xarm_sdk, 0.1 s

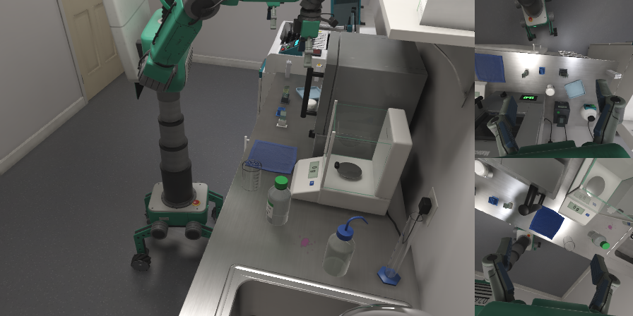R 530 -333 437, 0 0 -100, 0 -100 0, 116. L 460 137 403, 0 0 -100, -5 100 0, 116. Base. Camera 297 -1473 897, 1 79 -61, 100 0 2
right.set_servo_cartesian([529.6, -333.3, 436.8, -179.9, 0.1, 0.0])
right.set_gripper_position(850)
left.set_servo_cartesian([459.9, 136.6, 402.8, -179.8, 0.1, -177.2])
left.set_gripper_position(850)
base.move(0.0, 0.0, 0.0)

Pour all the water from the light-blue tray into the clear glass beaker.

right.set_servo_cartesian([530.0, -333.1, 436.6, -180.0, 0.0, 0.0])
left.set_servo_cartesian([473.2, 144.2, 383.5, -179.7, 0.6, -170.2])
left.set_gripper_position(747)
